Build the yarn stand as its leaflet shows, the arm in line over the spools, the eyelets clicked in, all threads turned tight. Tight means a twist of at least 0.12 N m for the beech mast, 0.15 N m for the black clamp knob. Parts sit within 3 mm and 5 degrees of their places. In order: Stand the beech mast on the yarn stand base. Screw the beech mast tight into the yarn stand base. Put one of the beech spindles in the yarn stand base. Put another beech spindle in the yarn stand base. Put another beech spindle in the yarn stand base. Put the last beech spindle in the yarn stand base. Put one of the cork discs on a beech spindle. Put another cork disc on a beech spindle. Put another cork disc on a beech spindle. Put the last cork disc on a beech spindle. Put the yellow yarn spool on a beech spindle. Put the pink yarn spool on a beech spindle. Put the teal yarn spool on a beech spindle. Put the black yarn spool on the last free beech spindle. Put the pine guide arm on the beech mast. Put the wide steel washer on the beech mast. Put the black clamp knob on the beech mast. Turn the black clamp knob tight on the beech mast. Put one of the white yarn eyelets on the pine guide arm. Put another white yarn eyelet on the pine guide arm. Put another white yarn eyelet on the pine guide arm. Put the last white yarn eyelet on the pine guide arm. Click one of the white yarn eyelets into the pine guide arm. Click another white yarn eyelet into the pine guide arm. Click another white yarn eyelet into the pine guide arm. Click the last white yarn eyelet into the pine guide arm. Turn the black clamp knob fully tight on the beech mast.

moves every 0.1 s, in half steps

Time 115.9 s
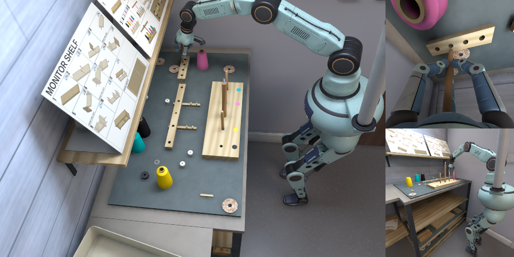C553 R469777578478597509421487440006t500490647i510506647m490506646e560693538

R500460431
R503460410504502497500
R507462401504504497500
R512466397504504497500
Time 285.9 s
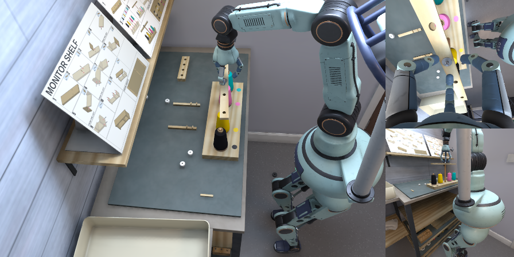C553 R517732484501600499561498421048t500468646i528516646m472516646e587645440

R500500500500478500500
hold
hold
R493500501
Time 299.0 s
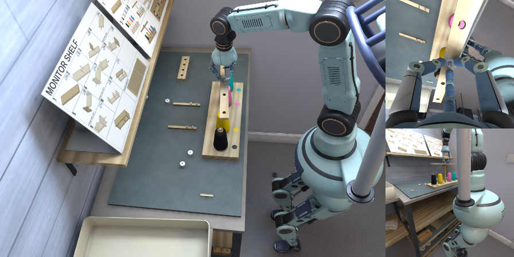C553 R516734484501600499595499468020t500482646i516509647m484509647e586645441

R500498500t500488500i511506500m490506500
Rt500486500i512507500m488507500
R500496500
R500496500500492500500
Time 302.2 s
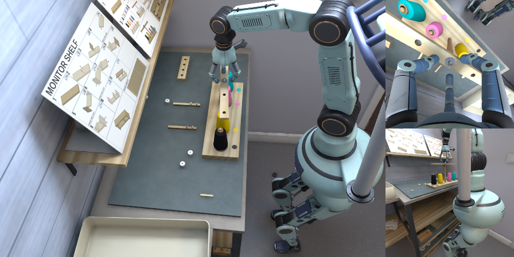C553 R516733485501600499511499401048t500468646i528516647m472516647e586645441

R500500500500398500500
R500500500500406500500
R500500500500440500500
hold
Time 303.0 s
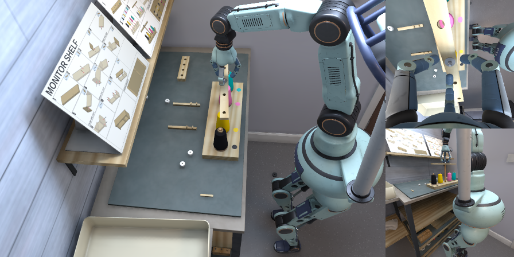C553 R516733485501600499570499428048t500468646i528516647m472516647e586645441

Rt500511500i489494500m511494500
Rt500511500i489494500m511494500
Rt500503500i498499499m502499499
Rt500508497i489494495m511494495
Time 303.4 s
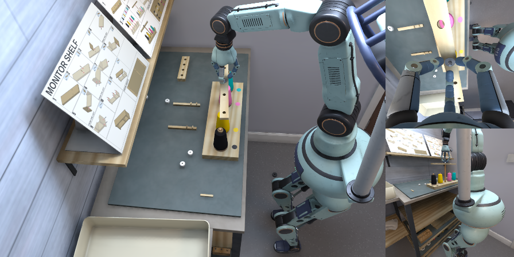C553 R516733485501600499570499428027t500478646i519511647m481511647e586645441

Rt500504500i497498500m503498500
Rt500509497i489493495m512493495
Rt500515493i480488488m520489488
R500500500501508498500t500502500i497498499m503498499
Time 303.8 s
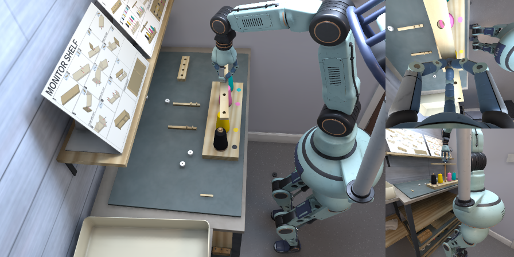C553 R516733485501600499570499428004t500487643i508504642m493504642e586645441

R500502500501544498500t500506498i493496497m507496497
R501504498500582500500t500492505i509507506m490507506
R501504498500596500500m489507506
R500504500500602500500
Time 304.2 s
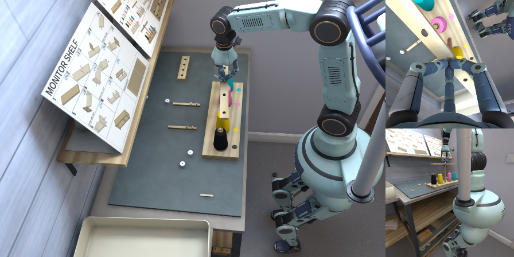C553 R516733484501600499525499403008t500485646i511506645m493503642e586645441

R498506499500602500500m488508507
R498504499500602500500m495503502
R500502500500600500500m500501500
R500500500500600500500i501500500m502499499
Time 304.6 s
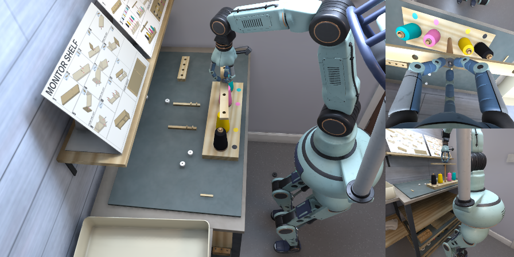C553 R516734484501600499459500409021t500482647i515509646m483510648e586645441

R500500500501602498500
R500500500501602498500
R500500500500600500500
R500500500500600500500
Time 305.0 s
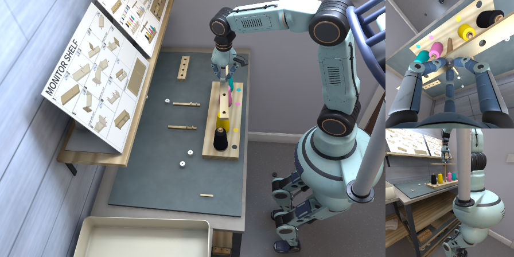C553 R516734484501600499404501473020t500482647i516509646m484509647e586646441

R500500500500602500500
R500500500500602500500
R500500500500600500500
R500500500500600500500
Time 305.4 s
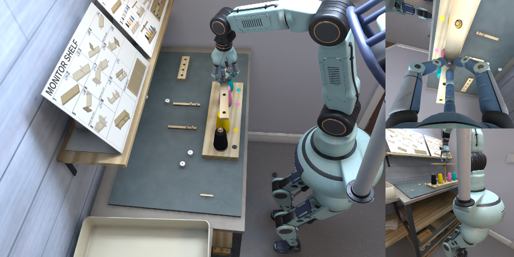C553 R516734484501600499412501547020t500482647i516509646m484509647e586646441

R500500500500602500500
R500500500501602498500
R500502500501602498500
R500502500502600501500
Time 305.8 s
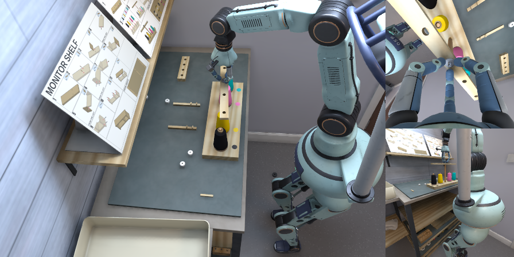C553 R516734484501600499471501596020t500482647i516509646m484509647e586646441

R500500500502602501500
R500498500500600500500
R500500500500600500500
R500500500500600500500
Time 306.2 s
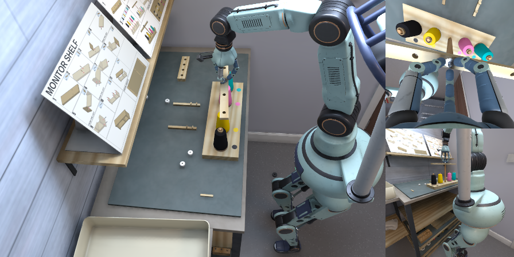C553 R516734484501600499545500589020t500482647i516509646m484509647e586646441

R500500500500602500500
R500500500501602498500
R500500500501600498500
R500500500500602500500
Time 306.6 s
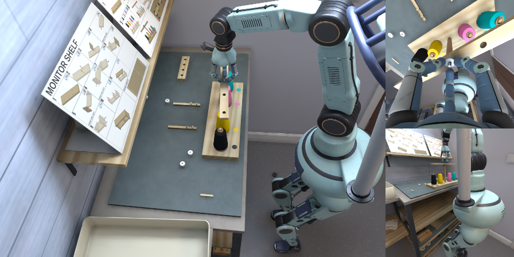C553 R516734484501600499595499532020t500482647i516509646m484509647e586646441

R500500500502602501500
R500502500503594499500
R500500500500558500500
R500500500500522500500
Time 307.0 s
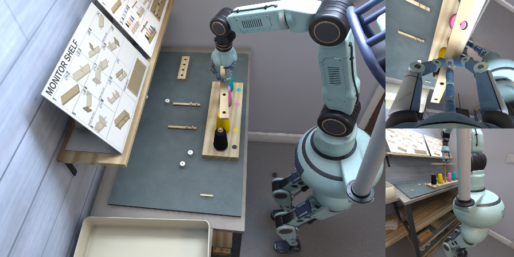C553 R516734484501600499596499472020t500482647i516509646m484509647e586646441

R500500500
hold
Rt500495500i505503500m495503500
Rt500486500i512507500m488507500
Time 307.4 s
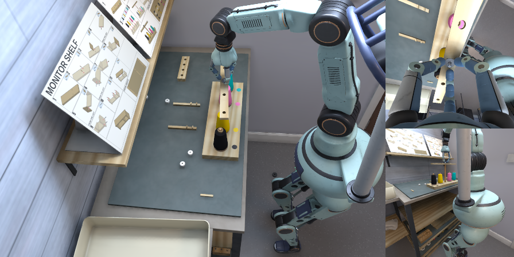C553 R516734484501600500595499468021t500481647i516509646m484510647e586646441

R500498500
R500496500
R500496500500492500500
R500498500500456500500
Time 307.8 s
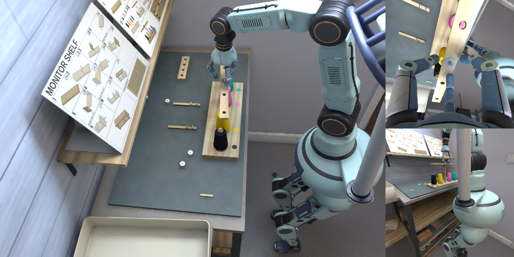C553 R516733484501600500597499474047t500468647i527516647m473516647e586645441

R500500500500418500500
R500500500498400499500
R500500500498398499500
R500500500499398502500
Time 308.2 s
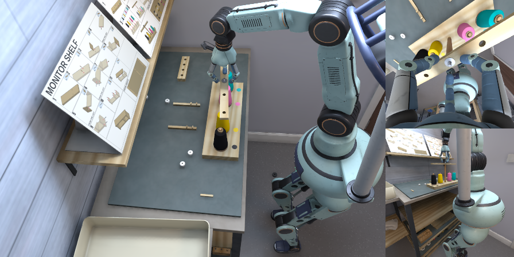C553 R516733484501600499588499547048t500468647i528516647m473516647e586646441

R500500500499396502500
R500500500500398500500
R500500500500396500500
R500500500498396499500
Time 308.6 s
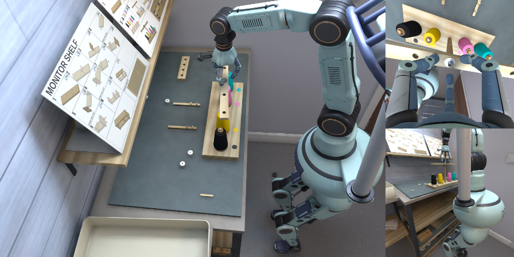C553 R516733484501600500528500596048t500468647i528516647m473516647e586645441

R500500500498398499500
R500500500499398502500
R500500500499396502500
R500500500500398500500
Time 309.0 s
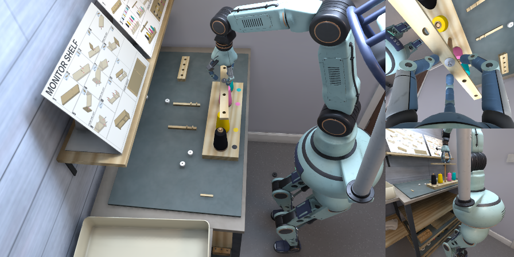C553 R516733484501600499453501588048t500468647i528516647m473516647e586645441

R500500500500396500500
R500500500500396500500
R500500500500396500500
R500500500500396500500
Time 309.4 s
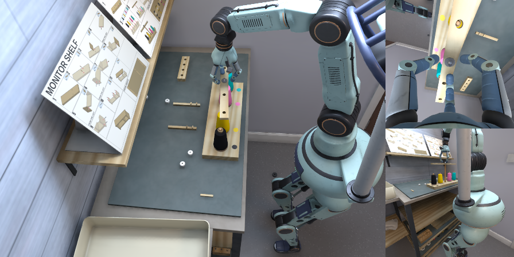C553 R516733484501600499404501528048t500468647i528516647m473516647e586645441

R500500500498398499500
R500500500498398499500
R500500500500396500500
R500500500500398500500
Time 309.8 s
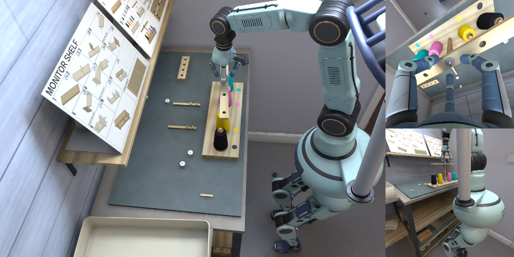C553 R516733484501600499412501452048t500468647i528516647m473516647e586645441

R500500500500398500500
R500500500500396500500
R500500500499396502500
R500500500499394502500
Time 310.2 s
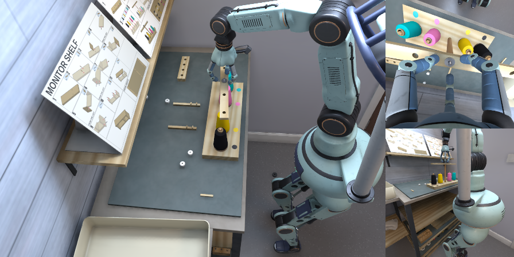C553 R516733484501600499463500407048t500468647i528516647m473516647e586645441

R500500500500396500500
R500500500500396500500
R500500500500404500500
R500500500500442500500
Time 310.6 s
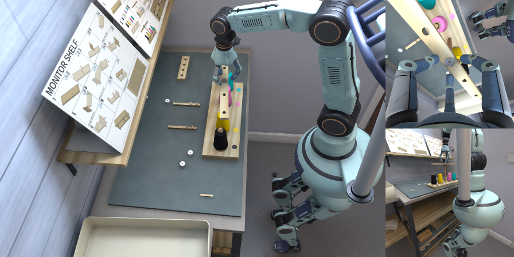C553 R516733484501600499543499410048t500468647i528516647m473516647e586645441

R500500500500480500500
hold
hold
Rt500507500i495497500m506496500
Rt500513500i490494500m511493500
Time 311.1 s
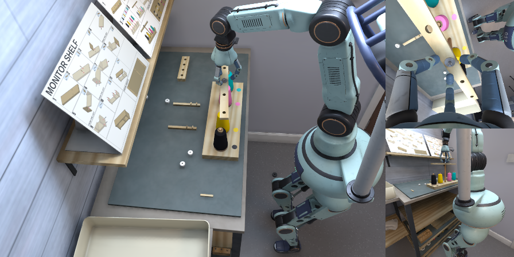C553 R516733484501600499546499411042t500471647i526515647m475515647e586645441

Rt500513500i490494500
Rt500504498i496498498m505497498
Rt500513494i484491492m516491492
Rt500504498i496498498m505497498
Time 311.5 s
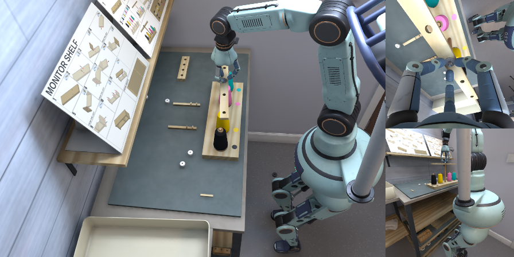C553 R516733484501600499546499411021t500481645i517510645m484509645e586645441

Rt500512496i487493495m513492494
Rt500515492i482490489m518490488
Rt500495503i504503504m494504504
Ri509505506
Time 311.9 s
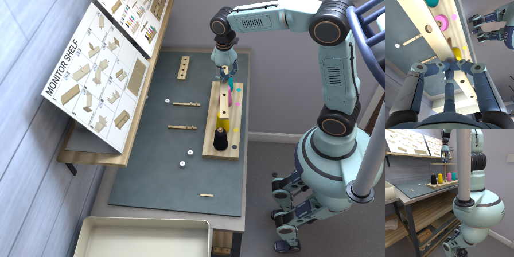C553 R516733484501600499546499411004t500489643i508505643m492504643e586645441

R500500500500508500500
R500500500500546500500m495503502
R500502500500586500500
R500502500500604500500
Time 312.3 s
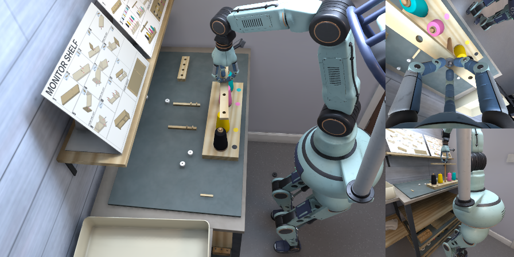C553 R516733484501600499514499401019t500482646i515509647m485509647e586645441

R500502500500608500500
R500502500501606498500
R500502500501608498500
R499502502500608500500
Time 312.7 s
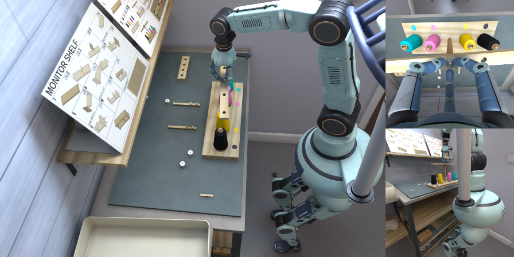C553 R516734484501600499429500429020t500482647i515509647m484509646e586646441

R499502502500608500500
R500500500500608500500
R500500500500608500500
R500500500500608500500
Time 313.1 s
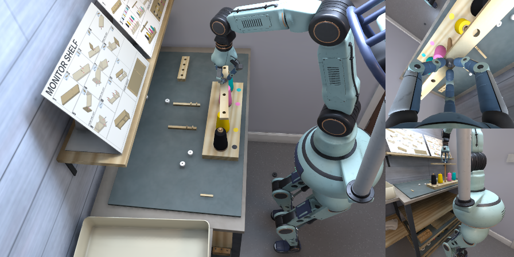C553 R516734484501600499400501504020t500482647i515509647m484509646e586646441

R500500500501606498500
R500500500501608498500
R500500500500608500500
R500500500500608500500
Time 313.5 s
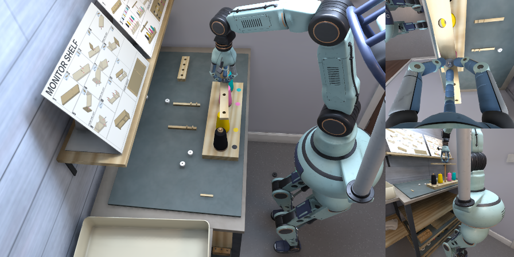C553 R516734484501600499434502575020t500482647i515509647m484509646e586646441

R500500500500610500500
R500502500502608501500
R500500500503608499500
R500500500501610498500
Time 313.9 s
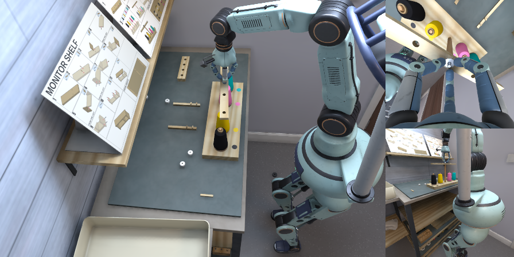C553 R516734484501600500511500599020t500482647i515509647m484509646e586646441

R500500500500610500500
R500500500500608500500
R500500500500600500500
R500500500500564500500
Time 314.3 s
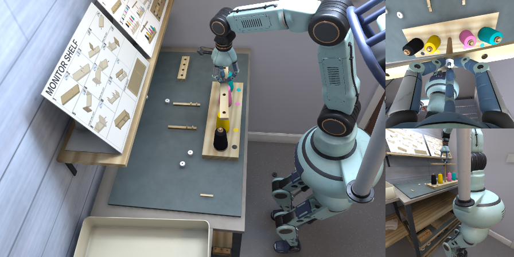C553 R516734485501600499576500565020t500482647i515509647m484509646e586646441

hold
hold
hold
R500500500502538501500
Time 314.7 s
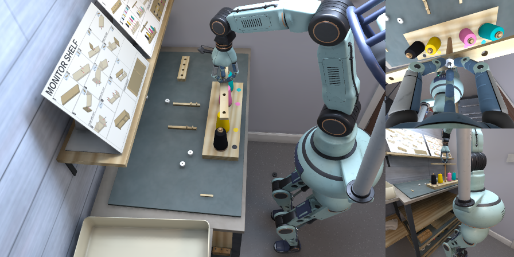C553 R516734485501600499581500559020t500482647i515509647m484509646e586646441

R500500500502572501500
R500500500500552500500
hold
R500500500500502500500
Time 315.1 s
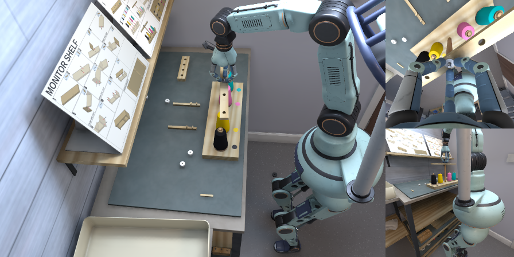C553 R516734485501600499595500532020t500482647i515509647m484509646e586646441

hold
R500500500500506500500
R500500500500538500500
R500500500501566498500
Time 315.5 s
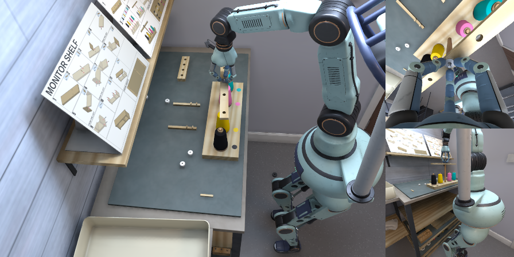C553 R516734485501600499598500519020t500482647i515509647m484509646e586646441

R500500500501550498500
R498500499500518500500
hold
R500500500
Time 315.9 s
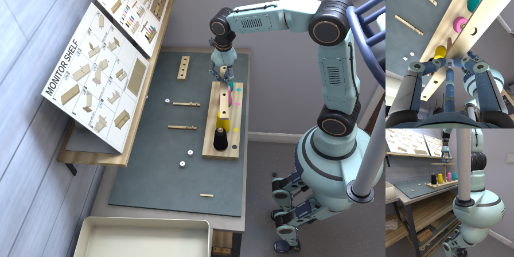C553 R516734484501600499600499497020t500482647i515509647m484509646e586646441

R500500500500506500500
R500500500500538500500
R500500500500566500500
R500500500500550500500
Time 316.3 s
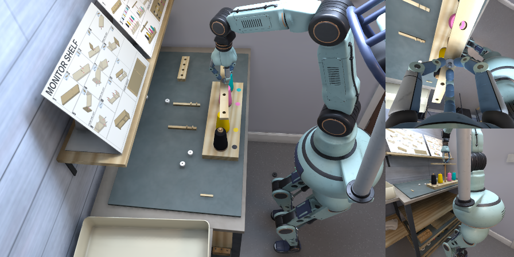C553 R516734484501600499594499466020t500482647i515509647m484509646e586646441

hold
hold
hold
Rt500488500i511506500m490506500
R500498500t500486500i512507500m488507500
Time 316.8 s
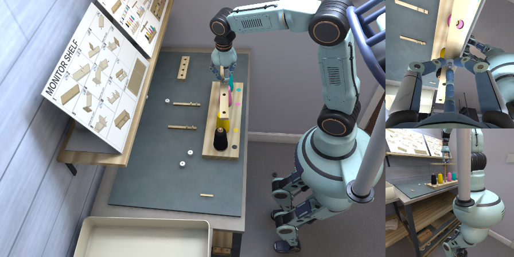C553 R516734484501600499593499463023t500480647i517510647m483510646e586646441

R500496500
R500496500500494500500
R500498500500462500500
R500500500500428500500i501501500
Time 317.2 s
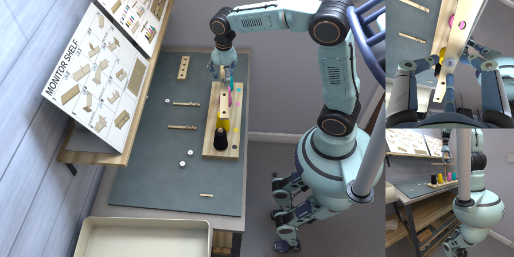C553 R515733484501600499595499468046t500468647i527515647m473516647e586646441

R500500500500412500500
R500500500500410500500
R500500500500410500500
R502500501498410499500
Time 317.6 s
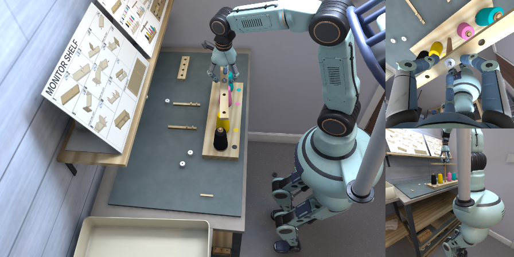C553 R515733484501600500591499541047t500468647i527516647m473516647e586646441

R502500501497408501500
R500500500499408502500
R500500500500408500500
R500500500500408500500
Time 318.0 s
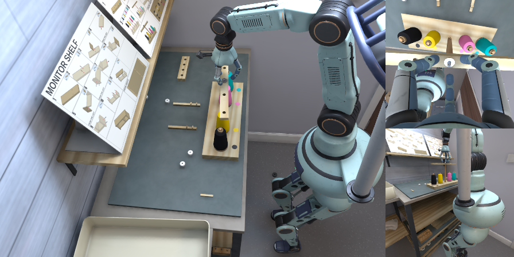C553 R516733485501600499551500586047t500468647i527516647m473516647e586646441

R500500500500408500500
R500500500500414500500
R500500500500446500500
hold
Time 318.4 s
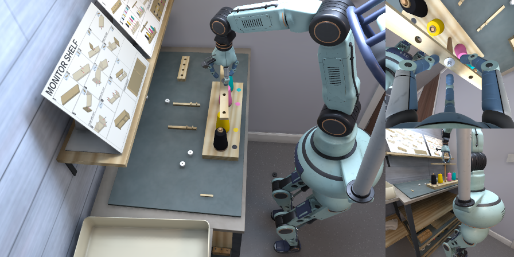C553 R516733485501600500487500599047t500468647i527516647m473516647e586645441

hold
hold
Rt500512500i490494500m510494500
hold
Rt500512500i489494500m510494500
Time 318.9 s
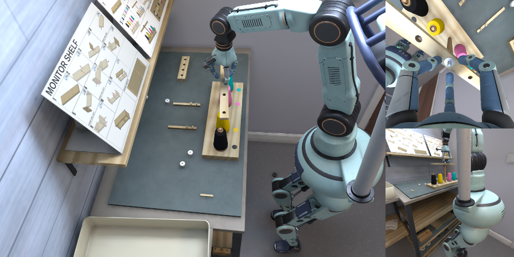C553 R516733485501600500487501599033t500476647i522513647m478513647e586645441

Rt500504499i494496498m506497498
Rt500512495i484491492m516491492
Rt500504499i495497498m505497498
R500502500500506500500t500509496i489494495m511494495
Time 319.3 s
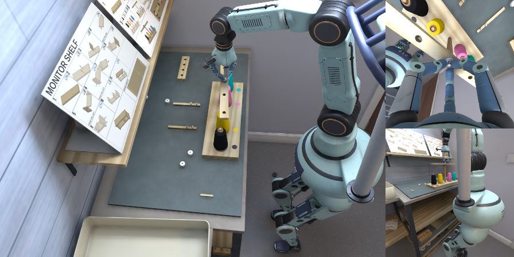C553 R516733485501600500487501599010t500486644i511506643m489507643e586645441

R499502497500518500500t500495503i506504504m493504504
R499502497500528500500i507504504
R500502500500530500500i509505504
R500502500500530500500m497502502
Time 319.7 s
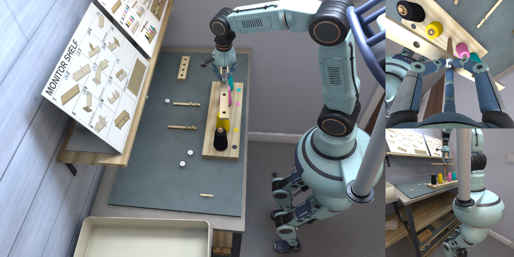C553 R516734484501600500505500600018t500483646i514509646m485509646e586646441

R500502500500530500500i501500501
R500502500500524500500
hold
hold
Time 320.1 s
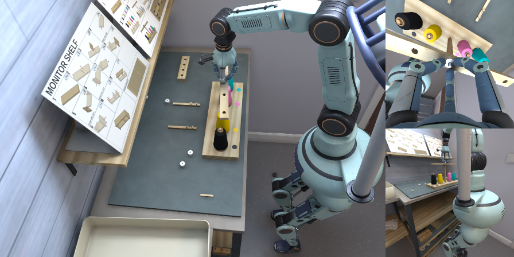C553 R516734484501600499521500598020t500482647i516509647m485509647e586646441

R500500500500538500500
R500500500500572500500
R500500500500552500500
R500500500500518500500
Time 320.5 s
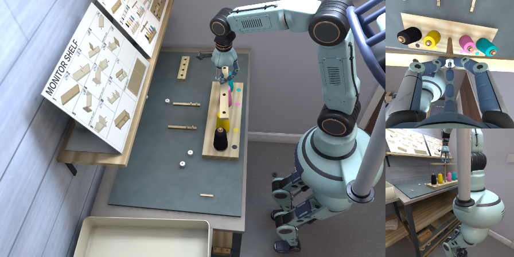C553 R516734484501600499552500585019t500482647i515509647m485509647e586646441

hold
hold
R500500500500538500500
R500500500500570500500
